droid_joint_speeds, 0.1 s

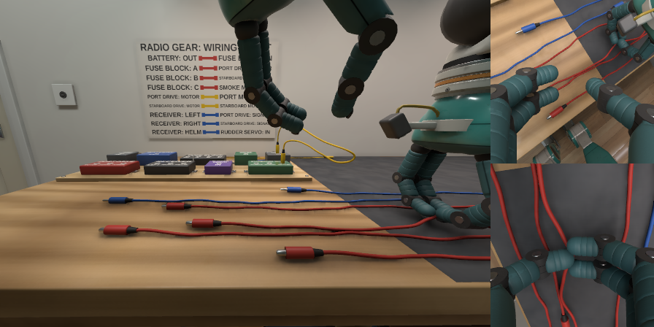R joints 102 88 -78 134 94 -79 73, 378 -245 11, 0 -1 -100, 100 -7 0, 0, tips 0 -7 130, 12 4 130, -12 4 131. L joints 119 47 -65 136 -105 75 -3, 362 -71 143, 34 -47 -81, -58 -79 22, 26, tips 0 22 146, 12 -21 147, -12 -21 146. Torso joints 396. Base. Head 0 13. Camera 191 0 125, 98 0 -22, 0 -100 0

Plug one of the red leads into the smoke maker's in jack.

[0.20, 0.24, 0.24, 0.14, 0.22, -0.07, 0.02, 1.00, 0.000, 0.000, 0.000, 0.000, 0.000, 0.000, 0.000, 0.000, 0.000, 0.00, 0.00, 0.00, 0.00, 0.00, 0.00, 0.01, 0.80, 0.000, 0.000, 0.000, 0.000, 0.000, 0.000, 0.000, 0.000, 0.000, 0.000, 0.000, 0.000, 0.00, 0.00, 0.00]
